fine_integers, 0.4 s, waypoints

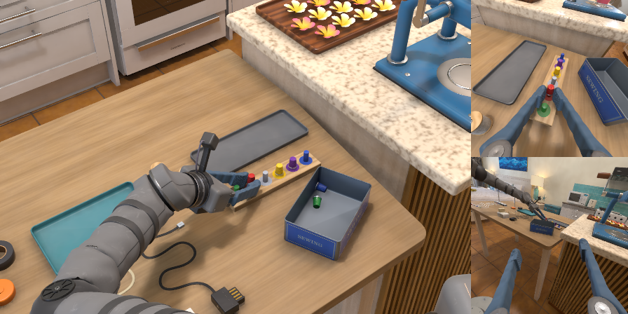R 400 -249 146, 53 83 -18, 82 -45 34, 124. L 672 259 35, 54 -64 -55, -77 -64 -1, 15. Camera -195 350 935, 72 -6 -69, -10 -99 -2
40050,-24884,14601,-16655,-13479,-16949,12400,67155,25901,3480,22326,-10463,12086,1497

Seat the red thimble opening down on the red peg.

40045,-24884,14601,-16654,-13478,-16950,12400,67148,25923,3411,22338,-10450,12086,2997
